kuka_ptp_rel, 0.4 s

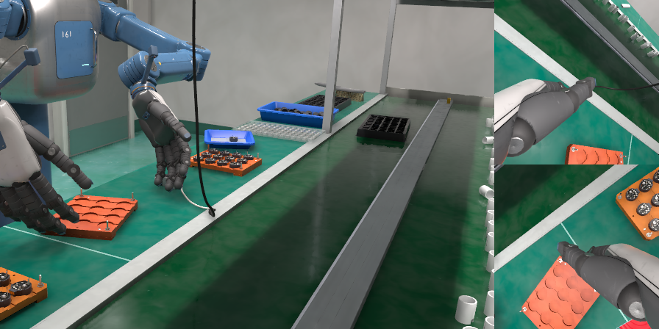R joints 64 75 -60 67 108 -82 57, 700 -657 868, -5 84 -54, 46 -46 -76, 24, tips 98 125 123, 43 165 166, 8 176 176, -27 165 169, -61 140 145. L joints 74 -6 -85 77 39 -57 156, 745 -444 867, 13 -90 -41, -73 -36 57, 25, tips 97 -124 123, 43 -165 166, 8 -176 176, -27 -165 168, -61 -140 145. Torso joints 239. Camera 1416 -1419 1196, -37 88 -28, 91 40 5

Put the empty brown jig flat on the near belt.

R: PTP_REL {A1 -1.40, A2 -0.34, A3 -0.31, A4 -0.56, A5 0.39, A6 1.44, A7 -0.94}
R: GRIP(24.0)
L: PTP_REL {A1 -1.18, A2 -0.15, A3 -0.74, A4 -0.89, A5 -1.06, A6 1.14, A7 0.17}
L: GRIP(24.8)
